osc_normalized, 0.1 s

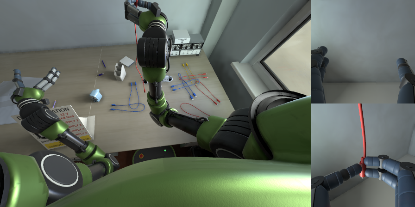R 577 -44 1384, 91 36 19, -38 92 10, 4, tips 0 -11 128, 12 10 131, -12 10 131. L 539 434 1191, 99 -10 13, 9 99 11, 126, tips 0 75 146, 12 -74 147, -12 -74 147. Base. Head -12 62. Camera 96 -12 1534, 46 -10 -88, -21 -98 0

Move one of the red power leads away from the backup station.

[-0.032, 0.141, -0.018, 0.053, 0.002, 0.111, 1.00, 0.000, 0.009, -0.009, 0.000, -0.006, -0.006, 0.000, -0.006, -0.006, 0.000, 0.000, 0.000, 0.000, 0.000, 0.000, -1.00, 0.000, 0.000, 0.000, 0.000, 0.000, 0.000, 0.000, 0.000, 0.000, 0.000, 0.000, 0.000, 0.000, 0.000]
